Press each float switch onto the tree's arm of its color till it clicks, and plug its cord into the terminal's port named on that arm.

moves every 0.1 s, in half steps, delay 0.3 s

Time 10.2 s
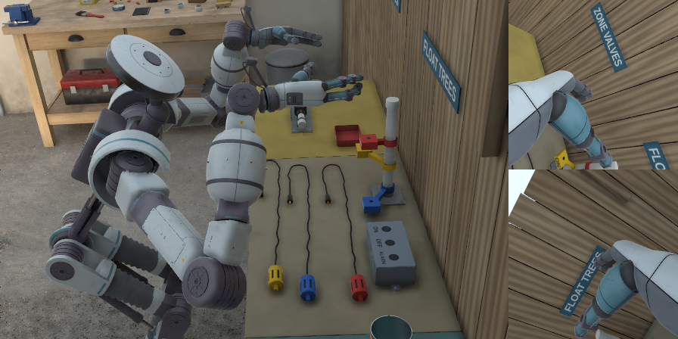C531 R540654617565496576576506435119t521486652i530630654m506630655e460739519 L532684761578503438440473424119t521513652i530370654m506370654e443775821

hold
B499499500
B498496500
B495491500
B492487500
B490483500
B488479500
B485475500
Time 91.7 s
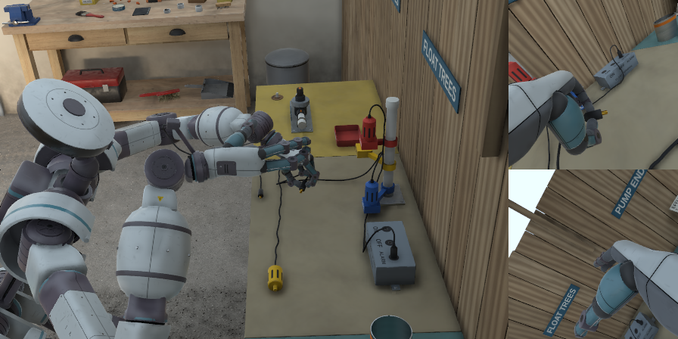C531 R501654541565496575576506435119t521486652i530630654m506630655e421739443 L526773665529594484418533546005t524461633i527427635m509445579e403760752

L547478438515526475500t502487495i503513494
L549480440515526475500t502485494i503514492
L549478440513526473500t502484493i503515491
L549480440515526473500
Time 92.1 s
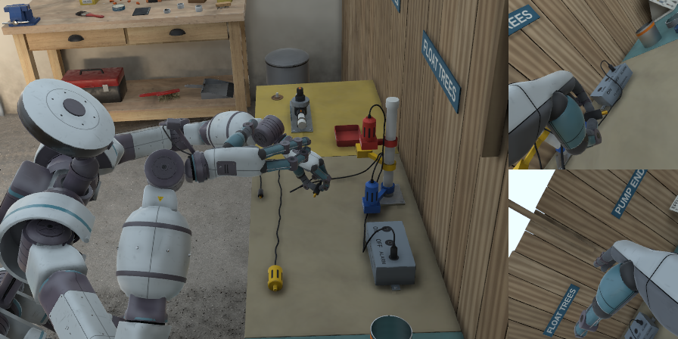C531 R501654541565496575576506435119t521486652i530630654m506630655e421739443 L536768652543589487435541564004t524461632i527427635m509445579e415762744

L549478440515524475500i502515492
L549480440515524475500
L547480438515526475500e550492458
L547480440515526473500t502486495i502514493e548492456
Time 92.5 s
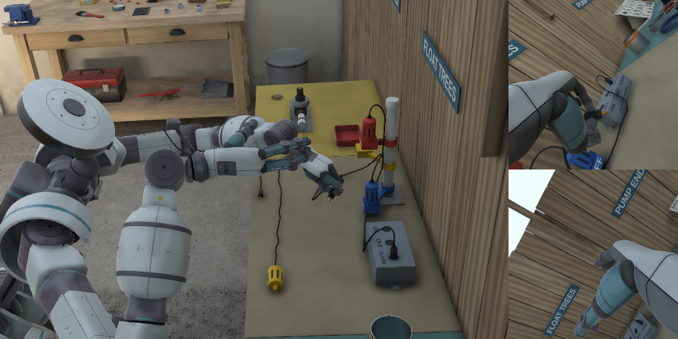C531 R501654541565496575576506435119t521486652i530630654m506630655e421739443 L548763639557581487457543579004t523460632i528427635m509445579e426763736

L549478442515526473500t503485494i503515492e548490454
L549480442515524475500
L549480440515524475500
L549480440515526475500
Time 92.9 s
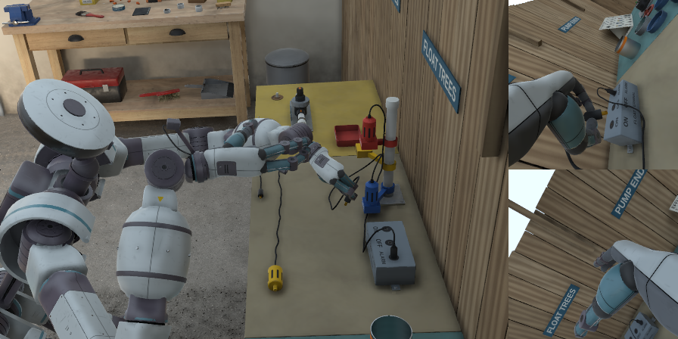C531 R501654541565496575576506435119t521486652i530630654m506630655e421739443 L558759626568572484480539590004t523460632i528427635m509445579e437761726

L549482442515526473500
L547484444515526473500
L546492448515524473500t503486494i497514492
L538508456515524475500t504489496i497512494
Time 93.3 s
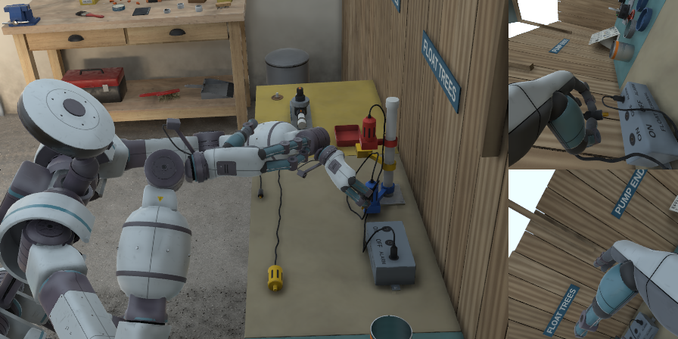C531 R501654541566496575576506435119t521486652i530630654m506630655e421739443 L569754614576561478503531595003t523460632i532428635m509445579e447760713

L530530467515524475500t503493497i498508495m500499499
L521548481515524475500i501508496
L516556491513520477500e503526474
L508556496511516481500t501493498i501507497
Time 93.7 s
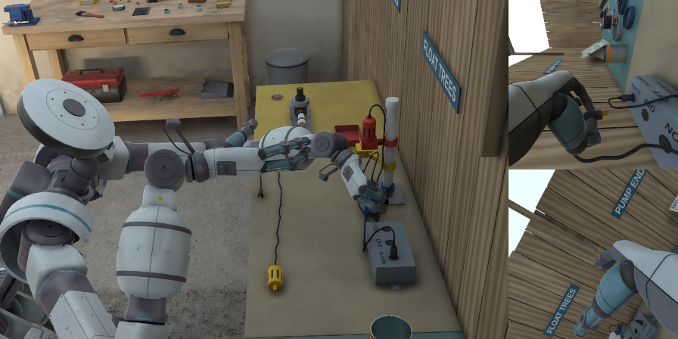C531 R501654541565496575576506435119t521486652i530630654m506630655e421739443 L578753603581549469526518595004t524460633i527427636m509445579e454762700

L504548498509514486500m500500501
L502540500508510490500t500492497i501508496
L502530502506506494500
L500518502502504498500
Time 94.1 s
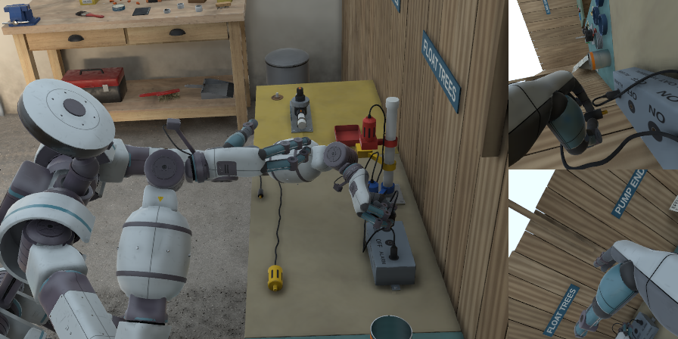C531 R501654541565496576576506435119t521486652i530630654m506630655e421739443 L581764601583540461541505591005t525461633i527427636m509444578e454768695

L500504500
hold
hold
L500502500498500500500
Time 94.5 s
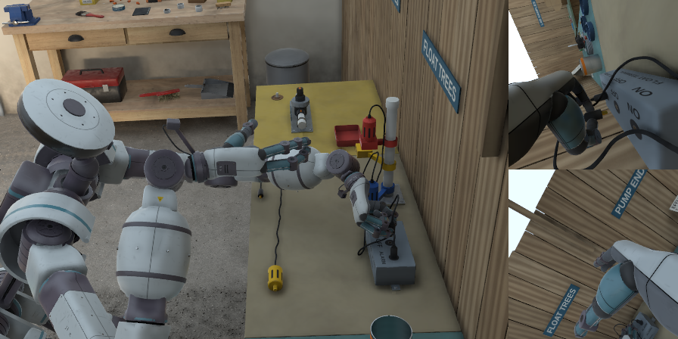C531 R501654541565496576576506435119t521486652i530630654m506630655e421739443 L582769601583537458545500589005t524461633i527427636m509444579e454770694

L498506502496500500500
L496510502492500502500
L496512502492500502500
L498516500494500502500
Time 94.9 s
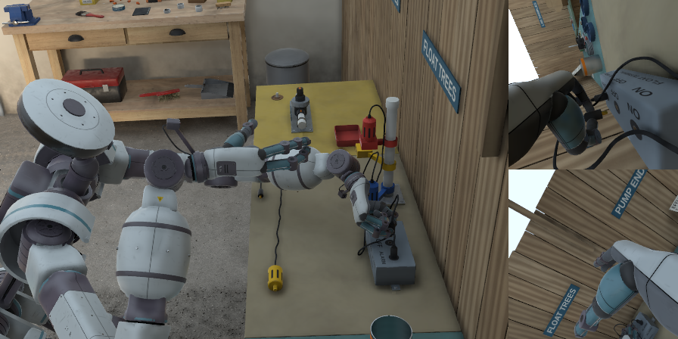C531 R501654541565496576576506435119t521486652i530630654m506630655e421739443 L582769601583537458545501589005t524461633i527427636m509444579e453771694

L500514500
L500512500498500500500
L500510500
L500510500
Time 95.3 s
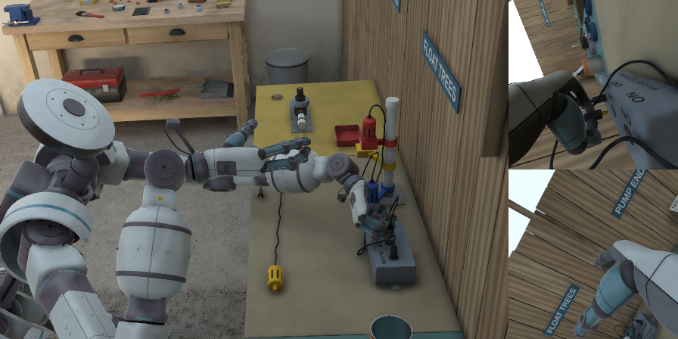C531 R501654541565496576576506435119t521486652i530630654m506630655e421739443 L581772601582536456545506589005t524461633i527427636m509444579e452774693

L500510500
L500510500
L500510500
L500508500
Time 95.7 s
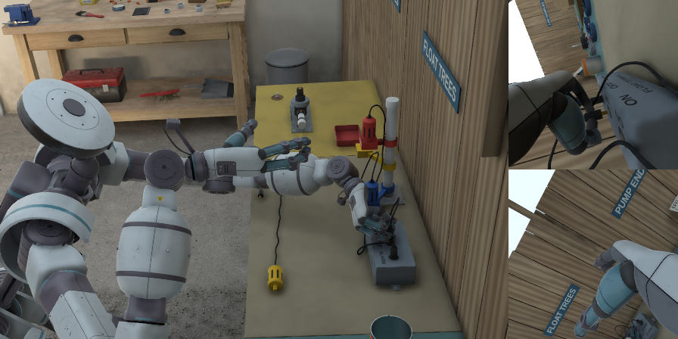C531 R501654541565496576576506435119t521486652i530630654m506630655e421739443 L581774601582536456545507589005t524461633i527427636m509444579e452775693

L500508500t502491497i502509496
L502508500t502489496i502511495
Lt502488496i502512494
Lt503486495i503514493
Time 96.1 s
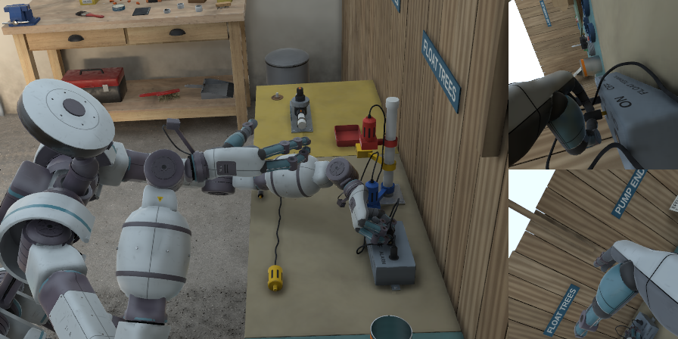C531 R501654541565496576576506435119t521486652i530630654m506630655e421739443 L581775601582536456545507589005t523461633i527427636m509444579e451776693

Lt503485494i503515492
Lt503483493i503517491
hold
hold
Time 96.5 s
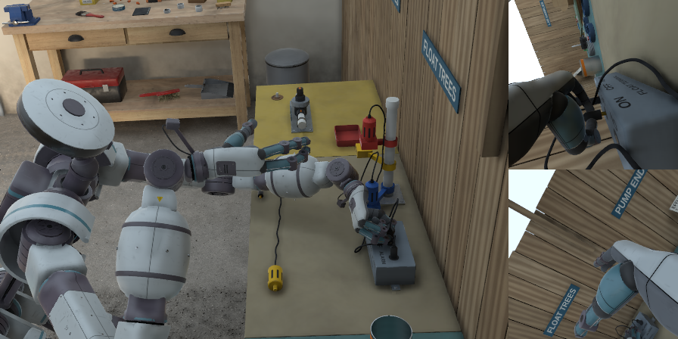C531 R501654541565496576576506435119t521486652i530630654m506630655e421739443 L581775601582536456545507589004t523460633i527427636m509444579e451776693

L502508502t505475487i505524484m500501501
L504514504t506471484i506528481m500501500
L506518504
L506522504i506529480
L506522506
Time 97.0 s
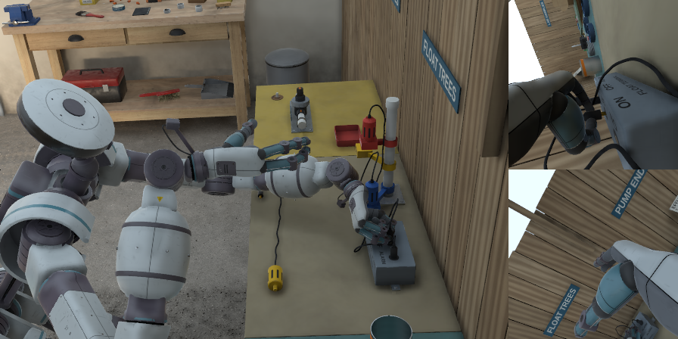C531 R501654541565496576576506435119t521486652i530630654m506630655e421739443 L581775601582536456545507589003t522459632i527427636m509444579e451777692

L506522506
L506524506
L506526506
L508526508
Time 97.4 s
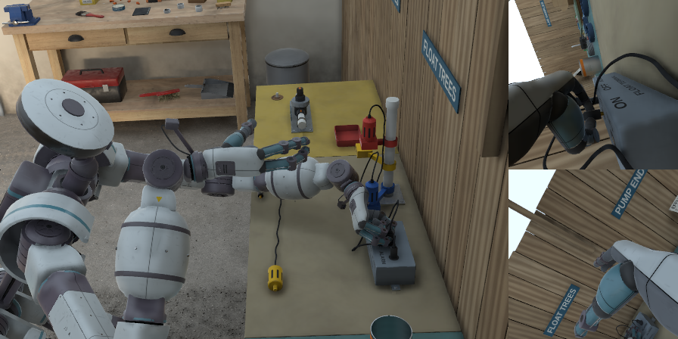C531 R500654541565496576576506435119t521486652i530630654m506630655e421739443 L581777601582536456545507589002t522458632i527426635m509445579e451777692

L508528508
hold
hold
L508528508
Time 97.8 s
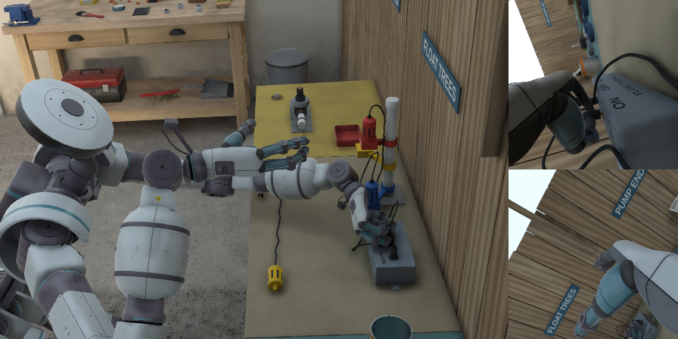C531 R500654541565496576576506435119t521486652i530630654m506630655e421739443 L581777601582536456545507589002t521458631i527426635m509445579e451777691

L510534510
L512538509
L513542511
L512538509
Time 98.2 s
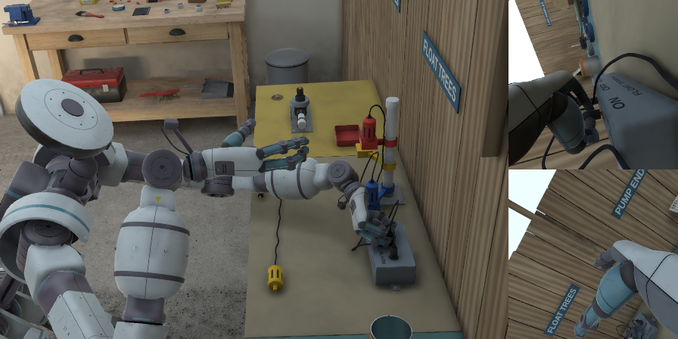C531 R500654541565496576576506435119t521486652i530630654m506630655e421739443 L581777601582536456545507589002t521457631i527426635m509445579e451777691

L513542511
L513546511
L515548511
L515548511
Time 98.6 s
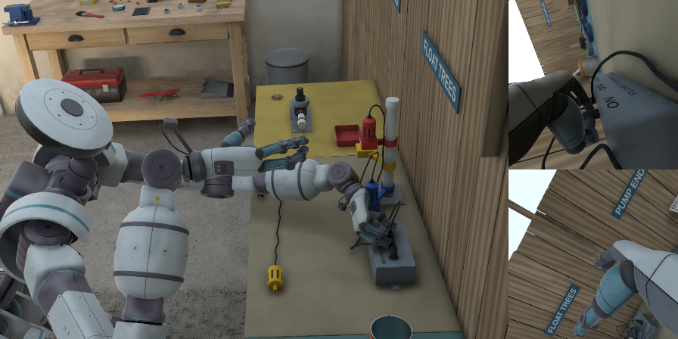C531 R500654541565496576576506435119t521486652i530630654m506630655e421739443 L582778601582536455545508589002t520457631i527426636m509445579e451778690

L515550511
hold
L514550509
L514552509
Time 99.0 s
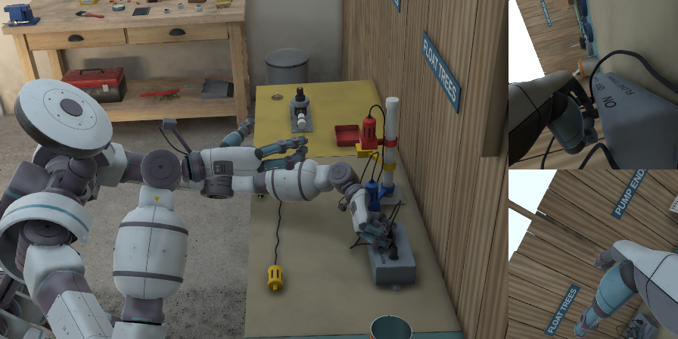C531 R499654541565496576576506435119t521486652i530630654m506630655e421739443 L582779602582536455545508589001t519456630i526425636m509445579e451778690

hold
L515550511
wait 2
L508518504502500500500
L508524506
L506518504
L502508504504500496500
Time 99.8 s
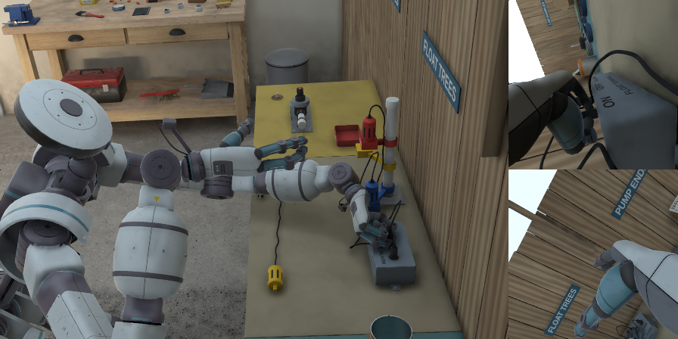C531 R499654541565496576576506435119t521486652i530630654m506630655e421739443 L582779602582536455545508589001t518456630i526425636m509445579e451778690

L502508504
L502508504502500498500
hold
hold
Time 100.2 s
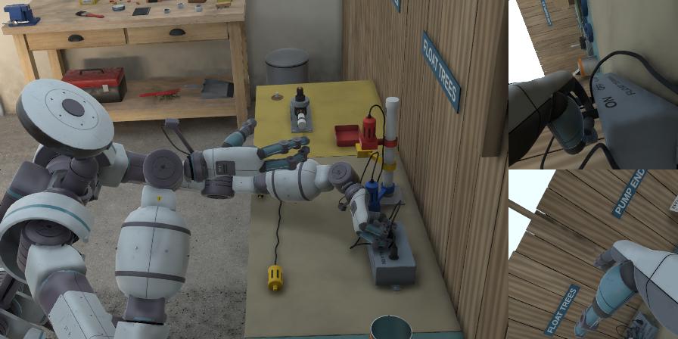C531 R501654541565496576576506435119t521486652i530630654m506630655e421739443 L582779602582536456545507589001t520456630i527425636m509445579e451778691

L502504504
L502500504
hold
L502500504
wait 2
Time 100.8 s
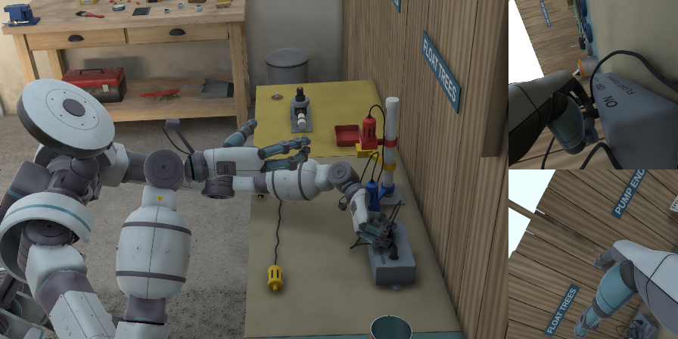C531 R501654541565496576576506435119t521486652i530630654m506630655e421739443 L582779602582536455545507589001t520456630i527425636m509445579e451778691

Lt507477489i505527483m500500501
L500500504t505494500i502510495m500501506
Lt502511506i497488503m500499509
L500500504t502521507i496480503m500501512
L498500506t501523506i496478503
L492500504t501514502i497483501
L478492511t501504501i498490501
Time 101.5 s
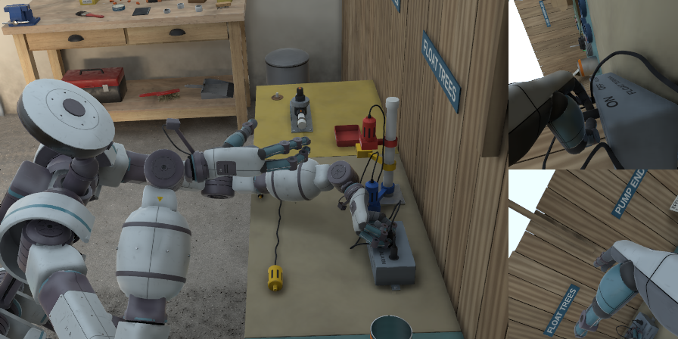C531 R501654541565496576576506435119t521486652i530630654m506630655e421739443 L582779602582536456545507589016t522466636i525415638m509445588e451778691

L463482520498498502500e476502547
L438470535498496502500t500499500i499498500
L416464546498496504500i500501500
L404462551496496506500i501505500
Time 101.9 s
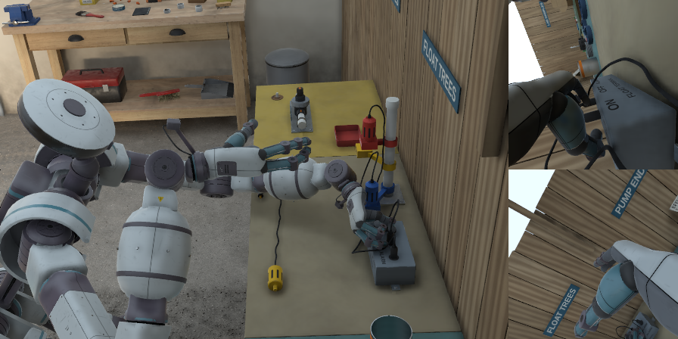C531 R501655541565496576576506435119t521486652i530630654m506630655e421739443 L577777604582537456544507589037t523480639i522398640m509446592e448779697

L404462549494494508500i501506500e438496591
L408468536491488512500i501505500e438488587
L413472524487482519500
L426480507485478525500
